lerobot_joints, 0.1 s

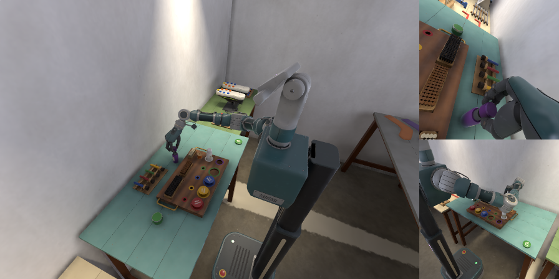R joints 50 42 -47 72 91 -71 -57, 605 -194 912, 0 3 -100, 34 94 3, 19, tips 12 29 124, 26 62 125, 5 64 125, -10 43 56, -22 41 51. Torso joints 752. Base. Camera 84 564 1754, 28 -71 -64, -92 -39 3
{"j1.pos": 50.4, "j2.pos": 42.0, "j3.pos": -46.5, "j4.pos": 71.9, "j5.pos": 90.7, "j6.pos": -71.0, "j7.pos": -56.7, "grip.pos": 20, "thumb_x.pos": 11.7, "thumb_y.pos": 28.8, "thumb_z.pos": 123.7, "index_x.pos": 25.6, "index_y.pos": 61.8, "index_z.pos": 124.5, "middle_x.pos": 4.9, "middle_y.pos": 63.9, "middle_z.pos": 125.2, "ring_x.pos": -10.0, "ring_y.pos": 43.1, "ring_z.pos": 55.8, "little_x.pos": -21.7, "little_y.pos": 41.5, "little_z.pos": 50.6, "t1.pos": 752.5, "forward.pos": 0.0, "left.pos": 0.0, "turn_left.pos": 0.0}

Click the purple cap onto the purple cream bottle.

{"j1.pos": 48.1, "j2.pos": 43.4, "j3.pos": -45.3, "j4.pos": 74.7, "j5.pos": 90.8, "j6.pos": -68.0, "j7.pos": -57.8, "grip.pos": 4, "thumb_x.pos": 19.2, "thumb_y.pos": 68.3, "thumb_z.pos": 105.0, "index_x.pos": 21.0, "index_y.pos": 43.8, "index_z.pos": 117.0, "middle_x.pos": 5.0, "middle_y.pos": 42.4, "middle_z.pos": 114.6, "ring_x.pos": -10.3, "ring_y.pos": 42.6, "ring_z.pos": 56.0, "little_x.pos": -20.9, "little_y.pos": 40.7, "little_z.pos": 51.2, "t1.pos": 752.5, "forward.pos": -0.2, "left.pos": 0.1, "turn_left.pos": 0.0}
